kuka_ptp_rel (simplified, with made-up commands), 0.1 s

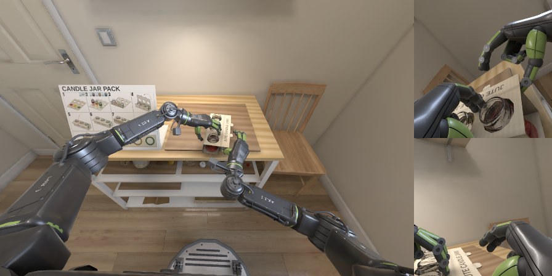R joints 29 25 -65 112 -52 -81 123, 525 -82 87, 87 24 -43, 47 -66 59, 73, tips 15 3 124, 24 91 125, 6 90 125, -10 40 66, -22 39 60. L joints 70 27 -74 71 -66 47 125, 571 6 71, 9 -34 -94, -20 92 -35, 74, tips 15 -3 125, 23 -90 125, 6 -93 125, -10 -40 66, -22 -39 60. Torso joints 342. Base. Head 2 46. Camera 101 3 533, 70 2 -71, 4 -100 0

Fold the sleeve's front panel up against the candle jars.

R: PTP_REL {A1 0.25, A2 2.70, A3 -0.82, A4 0.80, A5 -0.49, A6 2.09, A7 0.74}
R: GRIP(58.3)
R: SET_thumb({thumb_x -0.1, thumb_y 10.2, thumb_z 0.1})
R: SET_index({index_x 0.0, index_y -11.0, index_z 0.0})
R: SET_middle({middle_x 0.0, middle_y -11.0, middle_z 0.0})
L: GRIP(58.6)
L: SET_middle({middle_x -0.1, middle_y 0.9, middle_z 0.0})
